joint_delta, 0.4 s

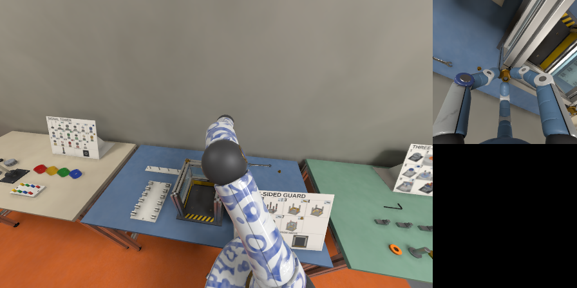R joints -54 41 -46 87 32 65 -92, 526 209 259, -1 0 -100, -5 100 0, 21, tips 0 -19 147, 16 9 147, -16 9 147. Torso joints 583. Base. Camera 22 164 853, 73 12 -67, 16 -99 0

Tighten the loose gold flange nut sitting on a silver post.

R564468608495418478061498t500503500i498498500m502499500 B500500500
